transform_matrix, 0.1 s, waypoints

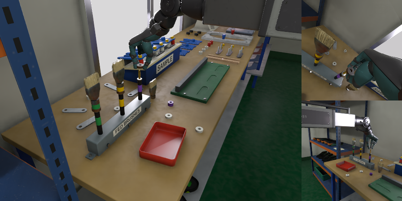R 752 -52 190, 0 1 -100, 100 -2 0, 16, tips 14 32 122, 23 63 123, 5 62 123, -8 29 64, -17 31 56. Camera 382 533 480, 42 -74 -53, -87 -49 0
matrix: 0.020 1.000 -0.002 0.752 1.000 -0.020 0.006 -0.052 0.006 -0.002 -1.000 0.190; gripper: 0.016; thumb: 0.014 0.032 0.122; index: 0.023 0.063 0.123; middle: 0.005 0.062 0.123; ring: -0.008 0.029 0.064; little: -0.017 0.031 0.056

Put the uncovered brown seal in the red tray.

matrix: 0.063 0.998 -0.001 0.743 0.998 -0.063 0.005 -0.052 0.005 -0.001 -1.000 0.196; gripper: 0.002; thumb: 0.018 0.057 0.111; index: 0.022 0.049 0.119; middle: 0.005 0.052 0.117; ring: -0.008 0.029 0.063; little: -0.016 0.032 0.057
